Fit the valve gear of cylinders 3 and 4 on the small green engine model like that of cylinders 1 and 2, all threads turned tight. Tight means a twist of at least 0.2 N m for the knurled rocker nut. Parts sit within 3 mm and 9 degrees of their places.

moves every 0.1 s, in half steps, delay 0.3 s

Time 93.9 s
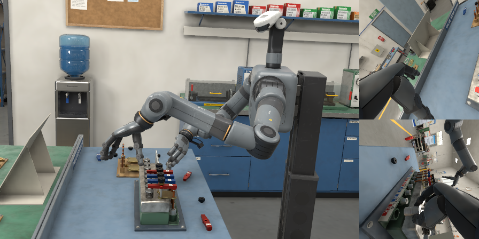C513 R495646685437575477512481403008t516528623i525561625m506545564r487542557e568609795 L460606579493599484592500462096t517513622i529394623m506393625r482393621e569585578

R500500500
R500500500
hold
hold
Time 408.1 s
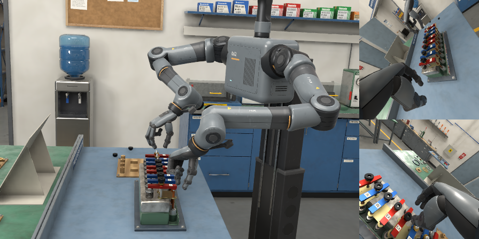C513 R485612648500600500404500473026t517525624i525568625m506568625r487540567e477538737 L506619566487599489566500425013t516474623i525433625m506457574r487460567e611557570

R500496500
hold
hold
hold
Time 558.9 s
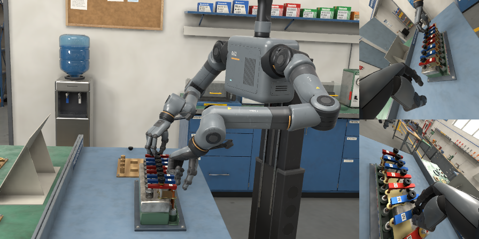C513 R483629672500600500432500427023t516526623i525565624m506567624r487541560e522577778 L506619566487599489566500425013t516474623i525433625m506457574r487460567e611557570

Rt502518494i499491498m500492496r500500498
Rt504532487i499484495m500485493r500500497
Rt505536483i499482493m500482491r500500497
R501498498500502500500t503528489i499486495m500486494r500500497
R501498498500520500500t503525490i499487496m500487495r500500497
R499500497500546500500r500500497
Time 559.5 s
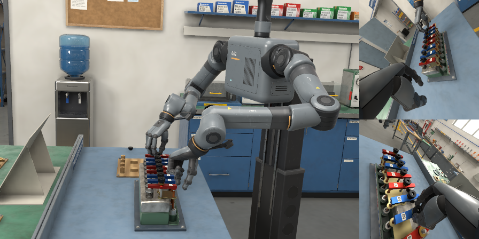C513 R483629673500600500432500427016t517531623i525564624m506563624r487541565e522577778 L506619566487599489566500425013t516474623i525433625m506457574r487460567e611557570

R500500496500560500500i499488496r500500497e536550455
R499500497502562501500t506528489i499487496m500485494r500500497
R498500499502564501500t509531487i499487495m500483492
R498500499500564500500t511533485i499487495m500481491r500501498
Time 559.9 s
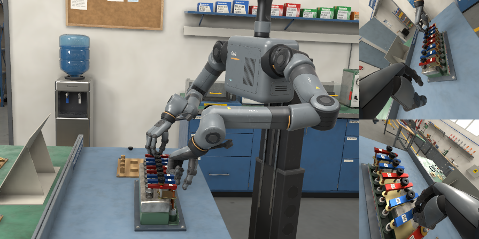C513 R483629672500600500421500439015t515531623i525563624m506563624r487541562e526582775 L506619566488599489566500425013t516474623i525433625m506457574r487460567e611557570

R497500501500564500500t513531487i499488496m500482492r500501498
R498498499500560500500t515530488i499488496m500484493e522528435
R502498496500542500500t515529488m500487494r500501499
Rt516527489m500491495
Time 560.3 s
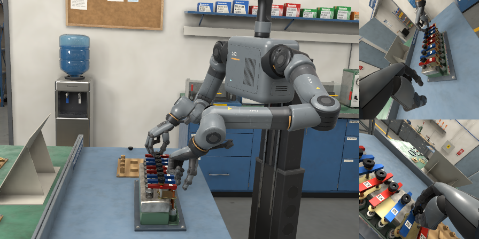C513 R483629672500600500402500482014t508532622i525562624m506563624r487541558e533592763 L506619566487599489566500425013t516474623i525433625m506457574r487460567e611557570

Rt515525490i499487495m500493496r500501499
R501498489t515524491m500494497 L502500496
Rt512520493i499488496m500496498
Rt505509498i499495499m500498499
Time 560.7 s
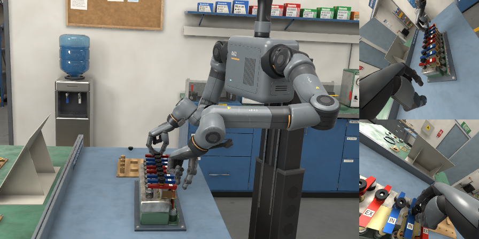C513 R482629673500600500401500513011t510533622i525564624m506558623r487542557e537595754 L506619566487599489566500425013t516474623i525433625m506457574r487460567e611557570

Rt499500500i500499500m500499500r500500501
Rt499499500i500501500m500501500
Rt500499500i500501500
Rt501499500i500502500m500502500
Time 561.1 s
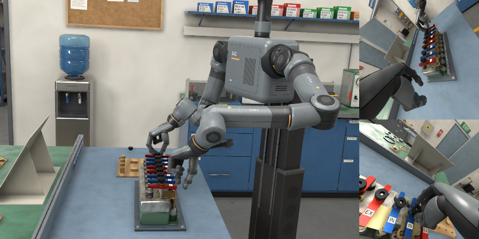C513 R483629673500600500401500513013t512532622i525565624m506559623r486543556e537595754 L506618566487599489566500425013t516474623i525433625m506457574r487460567e611557570

R501500494t501497499i500504500m500503499 L498502499
R501500494500498500500i500503500m500503499
Ri500501500
Ri500498500
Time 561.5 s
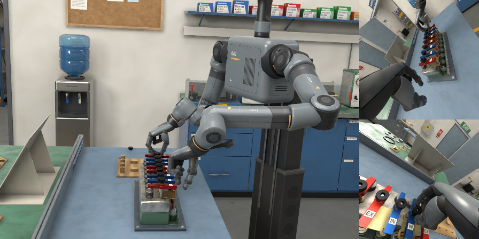C513 R482629673500600500401500513018t510530623i525566625m506561623r486543557e537595753 L506619566487599489566500425013t516474623i525433625m506457574r487460567e611557570

hold
R500494500
R500486500m500498500
R501472498
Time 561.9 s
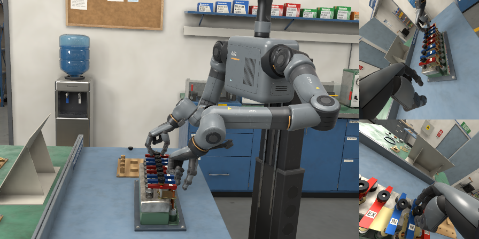C513 R482629672500600500401500512023t510527622i525568625m506565623r486543557e536596753 L506619566488599489566500425013t516474623i525433625m506457574r487460567e611557570

R501458498
R500442500t502499501m500501500r500499502
R500432500t504499501i500501500m500503501r500498505e481500484
R500436500t505499502m500504502r500498507e479498483
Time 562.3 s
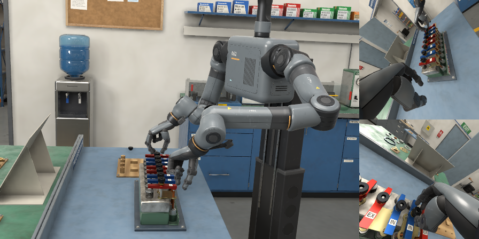C513 R482625672500600500401500512022t510527622i525567624m506564623r486543557e536596753 L506619566487599489566500425013t516474623i525433625m506457574r487460567e611557570

R499444502t504499501r500499506e482500482
R500462500r500499504e489500486
R500476500m500501500r500500503
R500486500t501500500
